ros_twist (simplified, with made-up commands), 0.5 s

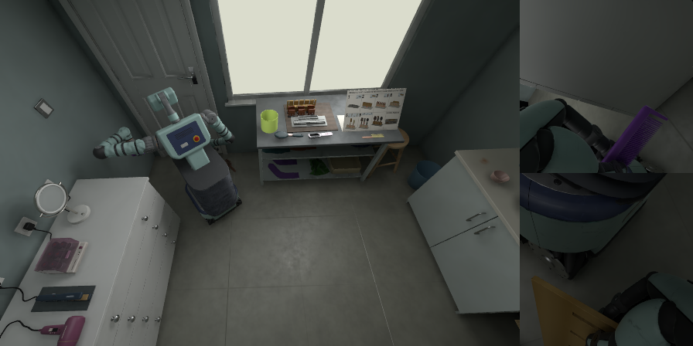R 289 -246 232, -16 -51 -84, -1 86 -52, 0, tips 13 33 105, 18 45 106, 4 47 106. L 412 350 634, 6 -24 -97, 91 -38 15, 0, tips 13 -31 104, 18 -41 105, 3 -42 105. Base. Camera -1147 208 1996, 47 -32 -82, -61 -80 -4

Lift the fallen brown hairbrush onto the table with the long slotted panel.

right_twist: {linear: {x: -0.003, y: -0.003, z: 0.104}, angular: {x: -0.07, y: -0.01, z: 0.00}}
right_gripper: {position: 0.000}
right_thumb: {thumb_x: 0.000, thumb_y: 0.000, thumb_z: 0.000}
right_index: {index_x: 0.000, index_y: 0.000, index_z: 0.000}
right_middle: {middle_x: 0.000, middle_y: 0.000, middle_z: 0.000}
left_twist: {linear: {x: 0.000, y: 0.000, z: 0.000}, angular: {x: 0.00, y: 0.00, z: 0.00}}
left_gripper: {position: 0.000}
left_thumb: {thumb_x: 0.000, thumb_y: 0.000, thumb_z: 0.000}
left_index: {index_x: 0.000, index_y: 0.000, index_z: 0.000}
left_middle: {middle_x: 0.000, middle_y: 0.000, middle_z: 0.000}
cmd_vel: {linear: {x: 0.000, y: 0.000}, angular: {z: 0.000}}
